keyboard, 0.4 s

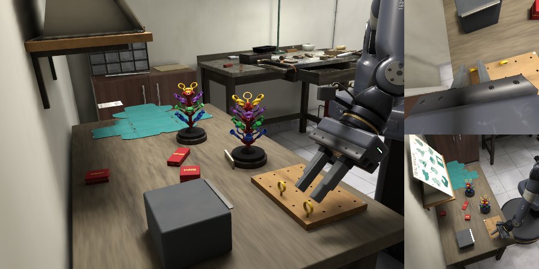R 166 281 446, -64 72 -26, -37 0 93, 27. Base. Camera 1151, -2 36 93, 100 6 0

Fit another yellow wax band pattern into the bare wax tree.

> f18
